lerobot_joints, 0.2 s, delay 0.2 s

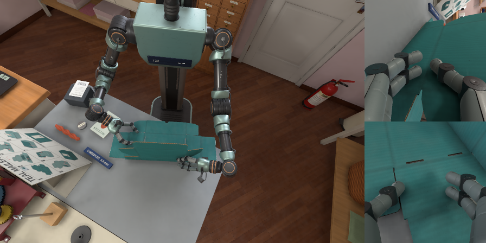R joints -3 29 108 79 -75 19, 461 -173 21, 28 78 -55, 96 -25 13, 57, tips 0 -38 146, 12 36 147, -12 37 147. L joints 45 8 47 77 -104 75, 595 102 89, -14 -94 -32, -27 -28 92, 10, tips 0 15 147, 12 -12 147, -12 -12 147. Torso joints 633. Base. Camera 778 68 914, -44 3 -90, -7 100 7
{"right_j1.pos": -2.8, "right_j2.pos": 29.0, "right_j3.pos": 108.5, "right_j4.pos": 79.1, "right_j5.pos": -74.9, "right_j6.pos": 18.8, "right_grip.pos": 45, "right_thumb_x.pos": 0.0, "right_thumb_y.pos": -37.8, "right_thumb_z.pos": 145.8, "right_index_x.pos": 11.5, "right_index_y.pos": 35.7, "right_index_z.pos": 146.6, "right_middle_x.pos": -11.5, "right_middle_y.pos": 36.8, "right_middle_z.pos": 146.8, "left_j1.pos": 45.1, "left_j2.pos": 8.4, "left_j3.pos": 47.1, "left_j4.pos": 77.0, "left_j5.pos": -104.3, "left_j6.pos": 74.6, "left_grip.pos": 8, "left_thumb_x.pos": 0.0, "left_thumb_y.pos": 15.3, "left_thumb_z.pos": 146.7, "left_index_x.pos": 11.5, "left_index_y.pos": -12.0, "left_index_z.pos": 146.8, "left_middle_x.pos": -11.5, "left_middle_y.pos": -12.0, "left_middle_z.pos": 146.7, "t1.pos": 633.4, "forward.pos": 0.0, "left.pos": 0.0, "turn_left.pos": 0.0}

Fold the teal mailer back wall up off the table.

{"right_j1.pos": -2.5, "right_j2.pos": 27.8, "right_j3.pos": 106.4, "right_j4.pos": 76.7, "right_j5.pos": -75.2, "right_j6.pos": 17.2, "right_grip.pos": 33, "right_thumb_x.pos": 0.0, "right_thumb_y.pos": -29.2, "right_thumb_z.pos": 144.7, "right_index_x.pos": 11.5, "right_index_y.pos": 36.4, "right_index_z.pos": 146.1, "right_middle_x.pos": -11.5, "right_middle_y.pos": 46.3, "right_middle_z.pos": 147.8, "left_j1.pos": 37.2, "left_j2.pos": 4.2, "left_j3.pos": 66.5, "left_j4.pos": 69.3, "left_j5.pos": -108.2, "left_j6.pos": 66.2, "left_grip.pos": 7, "left_thumb_x.pos": 0.0, "left_thumb_y.pos": 13.1, "left_thumb_z.pos": 145.5, "left_index_x.pos": 11.5, "left_index_y.pos": -12.4, "left_index_z.pos": 146.9, "left_middle_x.pos": -11.5, "left_middle_y.pos": -12.4, "left_middle_z.pos": 146.8, "t1.pos": 632.1, "forward.pos": 0.0, "left.pos": 0.0, "turn_left.pos": 0.0}
